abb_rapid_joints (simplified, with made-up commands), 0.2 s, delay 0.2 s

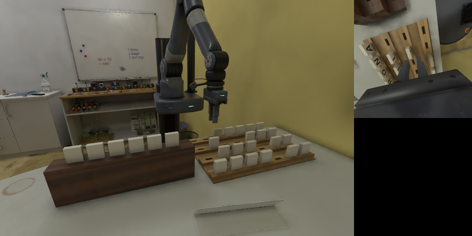R joints -16 39 101 0 40 -79, 444 107 141, 0 -1 -100, -100 -9 0, 21. Torso joints 534. Base. Camera 1018 -149 359, -93 17 -32, 19 98 -3
MoveAbsJ [-15.7,38.8,101.2,-0.5,39.9,-78.9], v10, fine, tool0;
g_MoveTo 21.2;
Set_torso [534.3];
Set_base [0.0,0.0,0.0];

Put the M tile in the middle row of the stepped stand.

MoveAbsJ [-30.3,41.6,99.9,0.0,38.5,-64.7], v300, fine, tool0;
